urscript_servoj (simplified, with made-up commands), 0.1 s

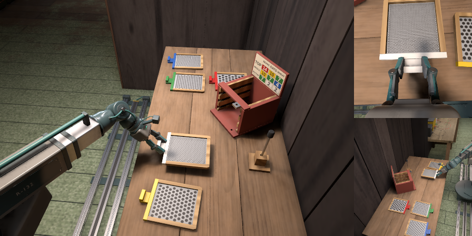R joints -60 84 22 77 -39 -67 71, 481 479 55, 67 -1 -74, -1 -100 0, 39. Torso joints 649. Base. Camera 618 -175 868, -8 71 -70, 99 10 -1
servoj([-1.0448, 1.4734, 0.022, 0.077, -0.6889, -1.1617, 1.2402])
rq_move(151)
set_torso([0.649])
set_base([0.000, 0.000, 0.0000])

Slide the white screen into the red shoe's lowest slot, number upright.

servoj([-1.0148, 1.4710, 0.029, 0.084, -0.6544, -1.0419, 1.0947])
rq_move(255)
